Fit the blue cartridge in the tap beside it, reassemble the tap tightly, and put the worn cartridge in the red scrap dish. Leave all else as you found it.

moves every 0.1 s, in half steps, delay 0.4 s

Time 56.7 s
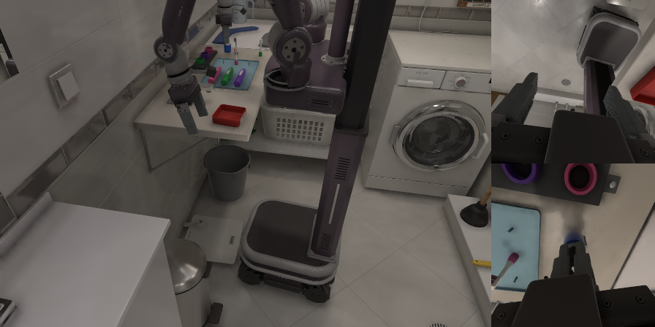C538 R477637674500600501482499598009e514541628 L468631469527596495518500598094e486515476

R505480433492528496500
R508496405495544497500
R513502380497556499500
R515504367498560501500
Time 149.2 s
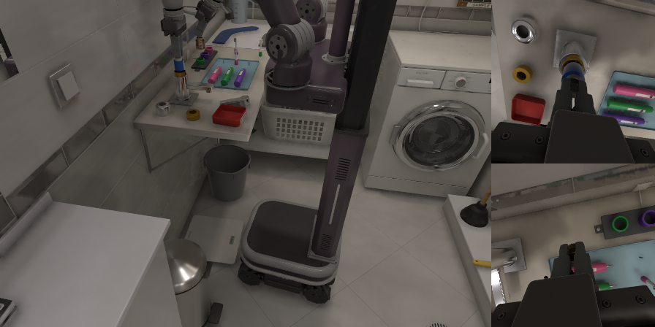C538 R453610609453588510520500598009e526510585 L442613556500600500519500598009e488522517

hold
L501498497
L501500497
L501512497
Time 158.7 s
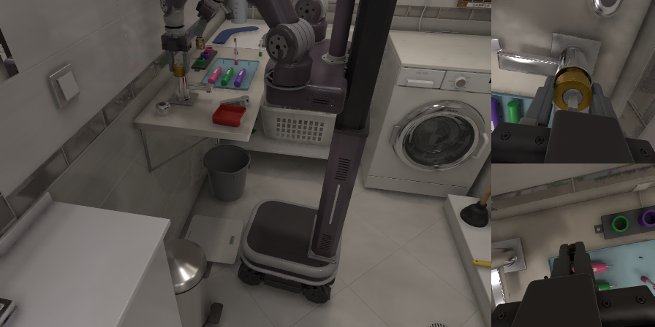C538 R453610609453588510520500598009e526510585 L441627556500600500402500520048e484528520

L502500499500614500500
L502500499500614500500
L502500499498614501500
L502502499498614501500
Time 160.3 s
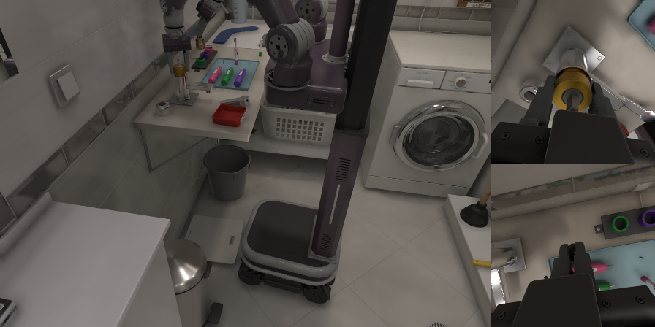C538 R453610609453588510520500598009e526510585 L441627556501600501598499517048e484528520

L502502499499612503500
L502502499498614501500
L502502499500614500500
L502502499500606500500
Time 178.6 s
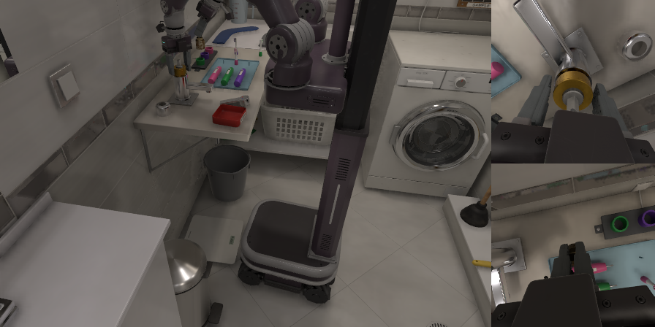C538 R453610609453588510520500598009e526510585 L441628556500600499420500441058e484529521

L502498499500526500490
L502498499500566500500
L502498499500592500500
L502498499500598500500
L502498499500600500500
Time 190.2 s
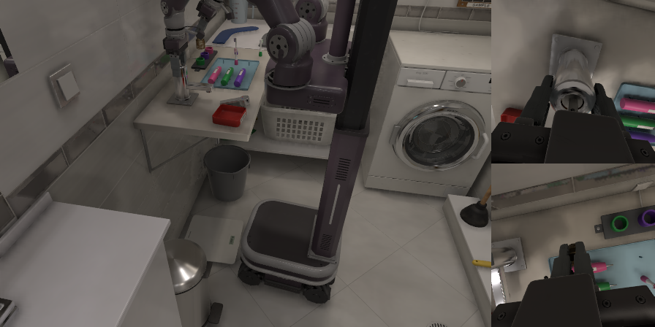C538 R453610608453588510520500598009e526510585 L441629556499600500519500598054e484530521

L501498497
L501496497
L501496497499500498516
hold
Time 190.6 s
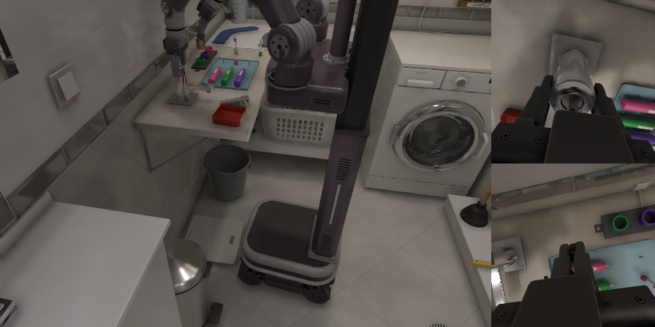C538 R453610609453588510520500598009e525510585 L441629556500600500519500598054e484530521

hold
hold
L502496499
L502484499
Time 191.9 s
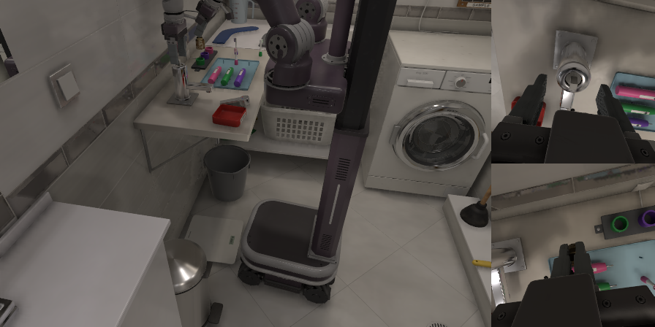C538 R453610609453588510520500598009e526510585 L442615556500600500523500597070e488522517

L570498489503582503500
L570500487505582503500
L573500486504580501500
L578498487504582501500
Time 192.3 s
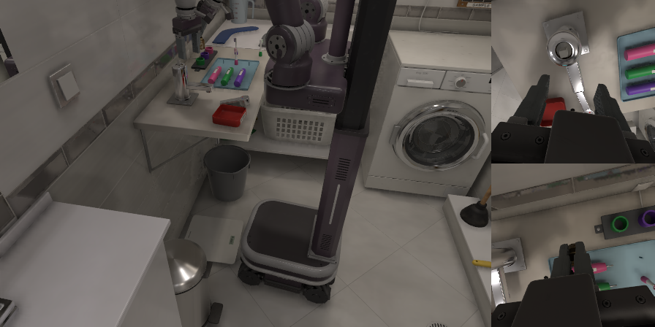C538 R453610609453588510520500598009e526510585 L454611554498600504565498576063e497514513

L580504488504582499500
L578514487504582499500
L568526488505580496500
L554538491504580494500
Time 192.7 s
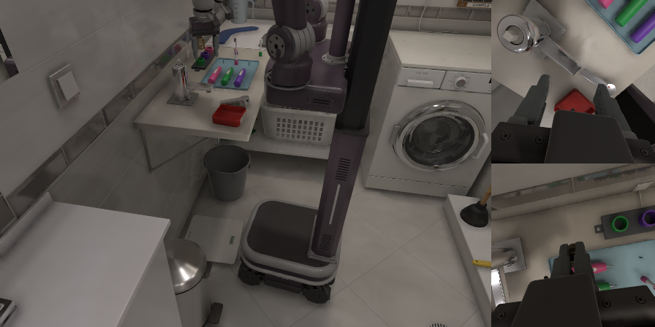C538 R453610609453588510520500598009e526510585 L469611552499600508597499525063e506509508

L546546491504582494500
L542552492504582494500
L542558492504584494500
L539560491504584494500
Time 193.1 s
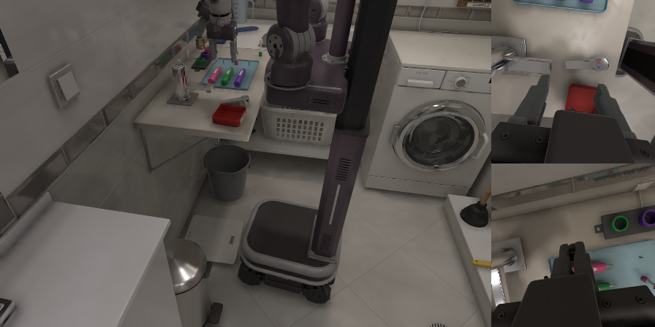C538 R453610609453588510520500598009e526510585 L485614550505599511594499465063e512507506

L539562489504582494500
L537558490505576496500
L527544491505558496500
L519528494503540497500
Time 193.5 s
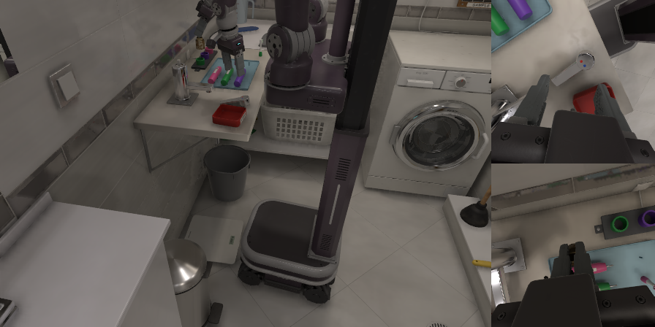C538 R453610609453588510520500598009e526510585 L494626548515599507556498417063e509513511

L511514494502520499500
hold
hold
hold
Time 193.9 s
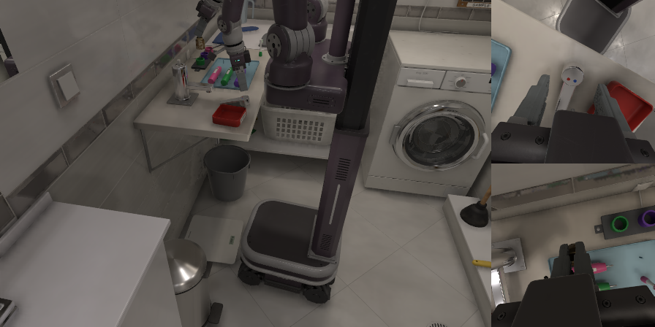C538 R453610609453588510520500598009e526510585 L501638546521598500505499400063e507521518

L500510500
L502526499
L502544499
L502556499
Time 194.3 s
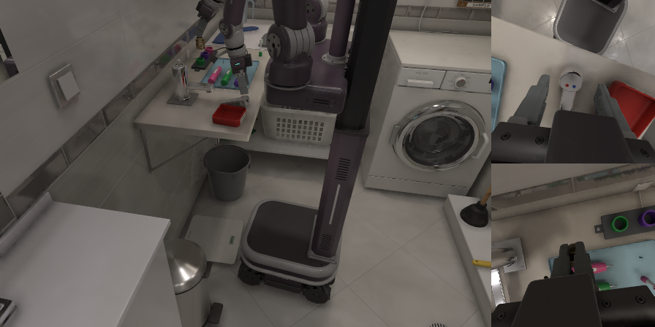C538 R453610609453588510520500598009e526510585 L502640546521598499496500400063e507522519

L501550497
L501532497
L501516497
hold
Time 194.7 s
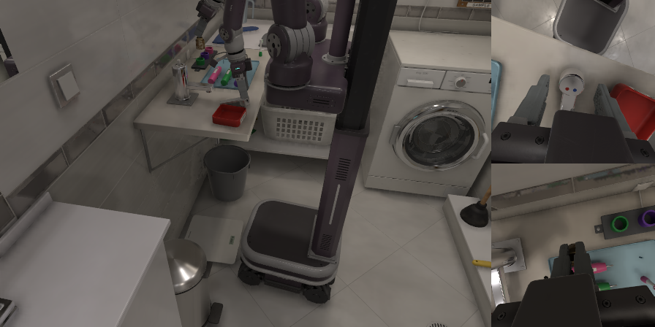C538 R453610609453588510520500598009e526510585 L502647546521598499496500400063e504529524

hold
L501498497500500500460
L501498497500500500460
L501498497500500500460
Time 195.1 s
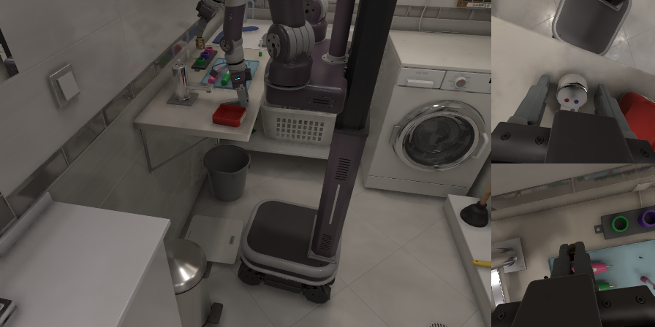C538 R453610609453588510520500598009e526510585 L502654546521598499496500400063e503532525

L502498499500500500490
L502498499500500500490
L501498497500500500490
hold
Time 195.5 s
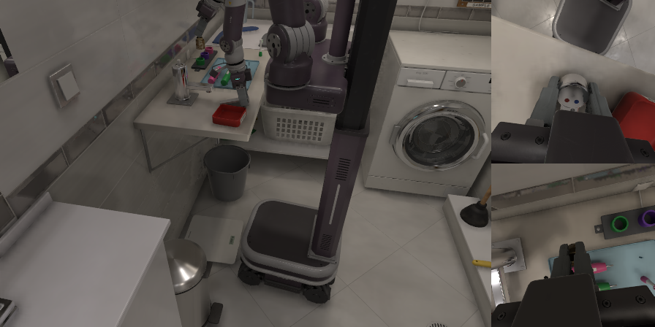C538 R453610609453588510520500598009e526510585 L502654546521598499496500400039e503532525

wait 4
L502484499
L500466500500498500500
L494442500501486502500
L487424500499472503500
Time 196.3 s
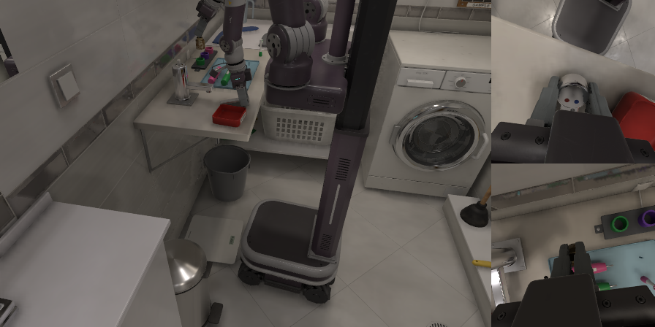C538 R453610609453588510520500598009e526510585 L502654546522598499496499400039e503532525

L478418503497446503500
L470424506495426504500
L466426507495416504500
L464426506496414506500
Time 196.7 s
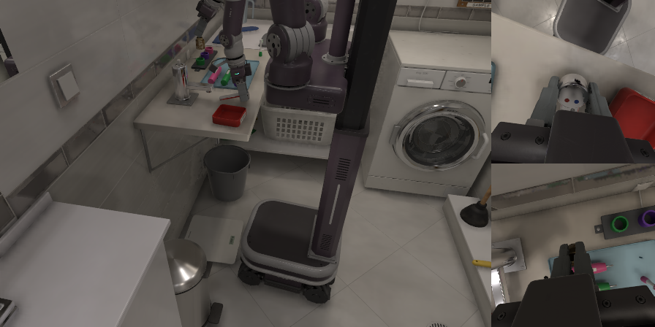C538 R453610609453588510520500598009e526510585 L501647546521598500501500400039e505527522

L462430506496412506500
L462436506496414506500
L458440508495414504500
L452450508495414504500
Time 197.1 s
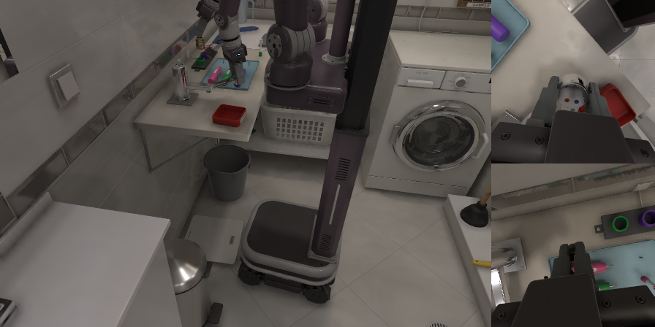C538 R453610609453588510520500598009e526510585 L494628548515598508555498417039e509513511

L439466508494418502500
L427478509494418500500
L420488512496418499500
L419496510496418499500
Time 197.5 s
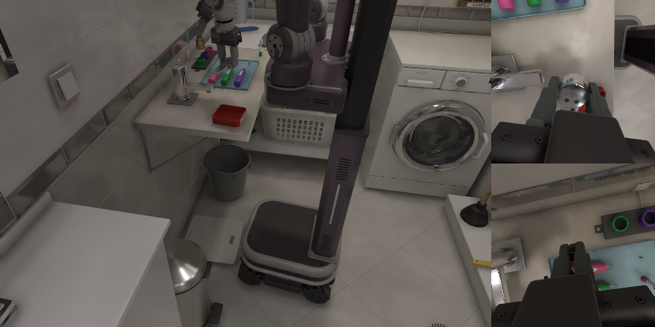C538 R453610609453588510520500598009e526510585 L487616549507599511591498459039e512508506

L423498509496416499500
L427498509496414499500
L427500509495414497500
L425500510495414497500
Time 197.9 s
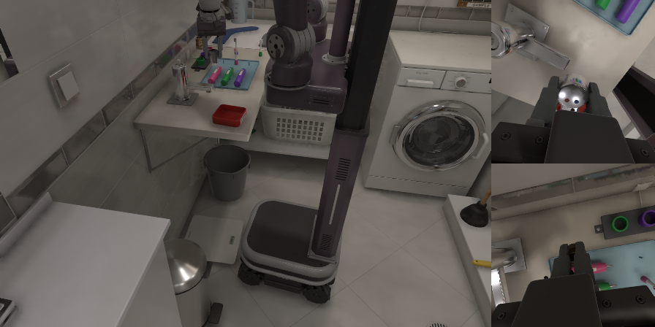C538 R453610609453588510520500598009e526510585 L471611552501600509598497519039e507508508

L428500511495420497500
L437504508496428499500
L460512505498454501500
L484520501500480500500
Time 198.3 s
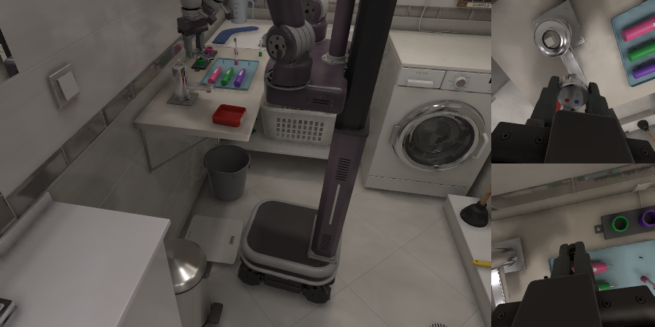C538 R453610609453588510520500598009e526510585 L453611554500600503562498579039e494516514

L497518499
L502514499
L502508499
hold
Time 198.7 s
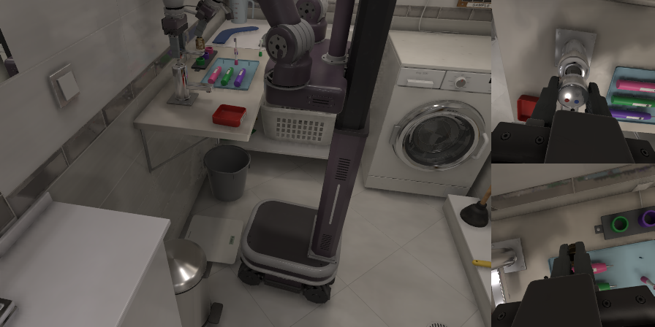C538 R452610609453588510520500598009e526510585 L441613556500600500523500597039e488522518

hold
hold
L501504497
L501510497
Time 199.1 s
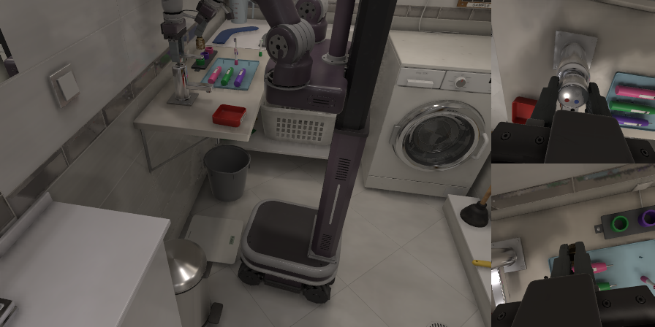C538 R453610609453588510520500598009e526510585 L441616556500600500522500598039e487523518

L501514497
L502514499
L502520499
L502526499
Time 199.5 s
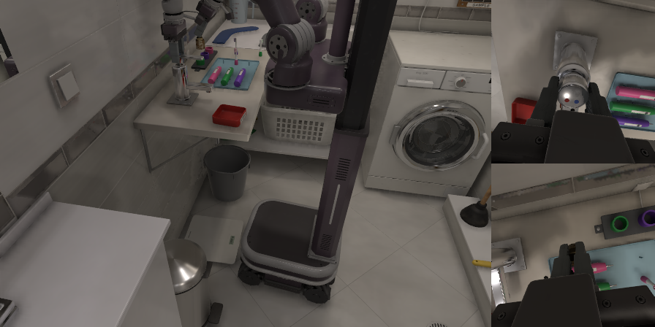C538 R453610609453588510520500598009e526510585 L441617556500600500522500598039e487523518

L501528497
hold
hold
hold
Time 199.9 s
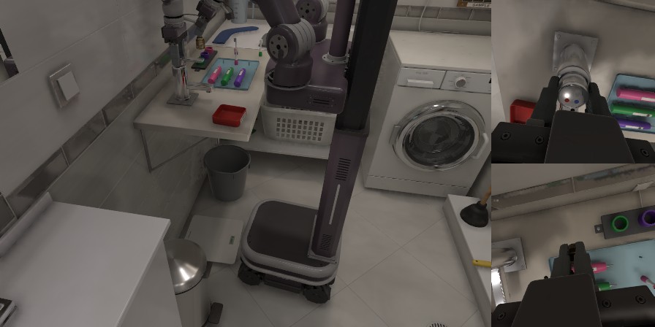C538 R453610608453588510520500598009e526510585 L441619556500600500522500598039e486525519

L500510500
L500498500
L500496500
L500496500500500500519
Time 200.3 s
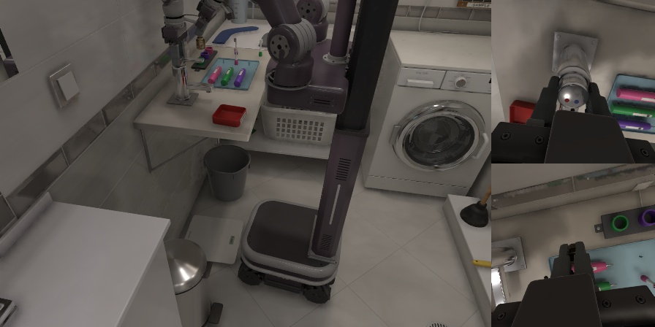C538 R453610608453588510520500598009e525510585 L441619556500600501522500598039e486525519

hold
hold
L503498497
R503498495500498500500 L503496497
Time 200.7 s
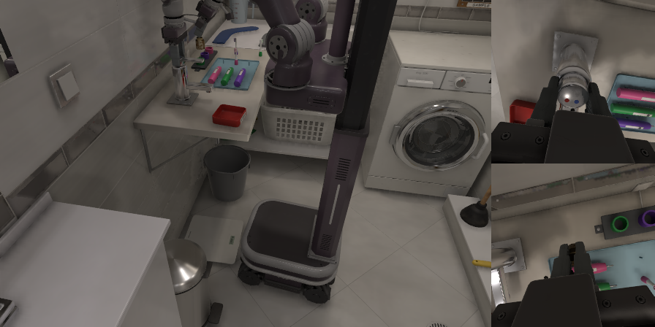C538 R453610609453588510520500598009e526510585 L441619556500600500522500598039e486525518

R508498485500494500500 L503486497
R515498470500490500500 L503472497
R527496441500482500500 L503462491
R539498413500472500500 L504458482
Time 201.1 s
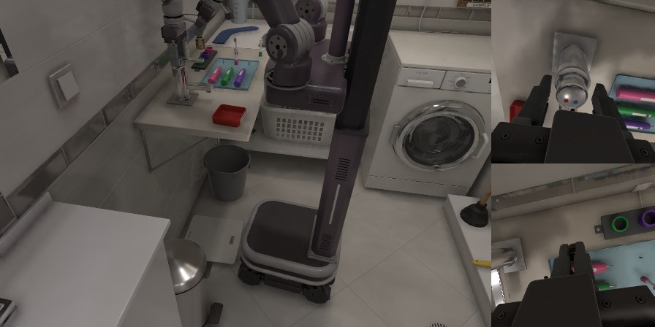C538 R453610609453588510520500598009e526510585 L441619556500600500522500598058e486524518

R547498394500464500500e546496466 L510470461
R551498380498460501500e544490466 L513484439
R552500377498458501500e539486470 L517496412
R553500375497456499500e535486472 L520498394
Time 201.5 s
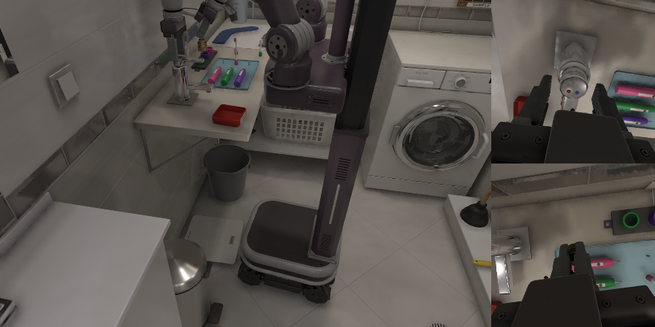C538 R458610597452588504507499600009e532509580 L441612555500600500522500598058e488520516

R553498375499458496500 L520498394
R553500375497458492500 L519500405
R552508377499456490500 L513500432
R551520382499456490500 L508500460
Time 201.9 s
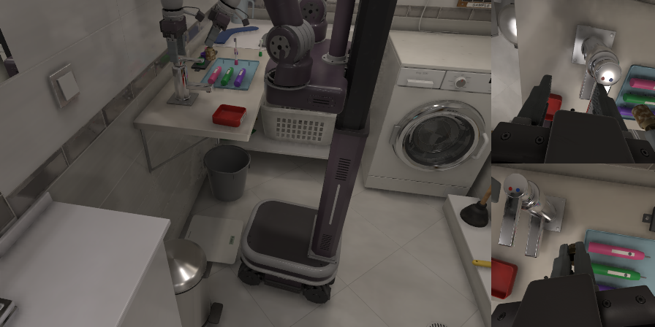C538 R469610572453588490477499597009e541506573 L445610538500600501522499598058e493513506

R549536387499456492500 L504498482
R549552393499456492500e460522461 Le501500497
R546560405499460496500e464536461 Le500500500
R539558420495466497500e479548469 Le498498501
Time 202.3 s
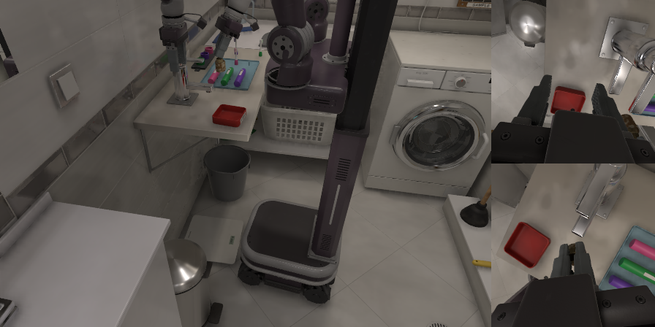C538 R478612549462590479452500588009e543505569 L447610523500600501522499598058e496509499

R525542448489476493500e475538481
R512524473487486487500 L503498501498500501500
R504512488491492491500
hold
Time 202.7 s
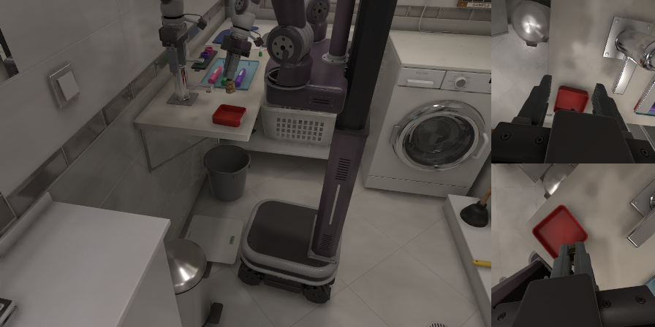C538 R488624528474592470428502570009e537510561 L447610522500600501522499598058e496509498

hold
hold
hold
hold
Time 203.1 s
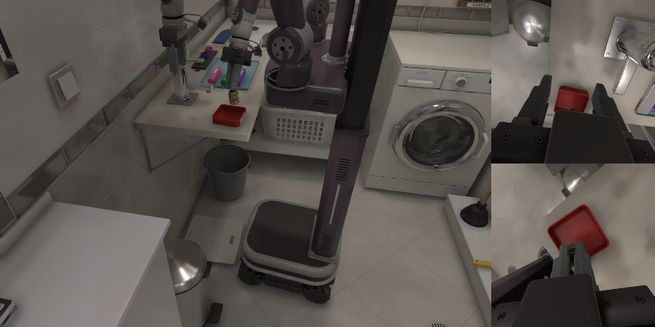C538 R490629522483591461422512562009e531515559 L447610522500600500522500598058e496509498

hold
R501500502 L501498502
hold
hold
hold
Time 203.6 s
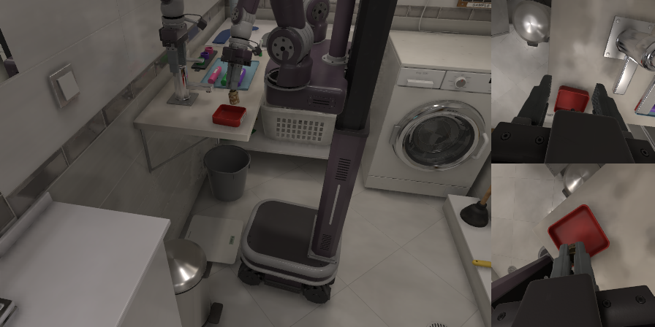C538 R490629522483591461422512562009e531515559 L447610522500600500522500598058e496509498

R497504492
R491512484
R484524478
R482534477
R489536485
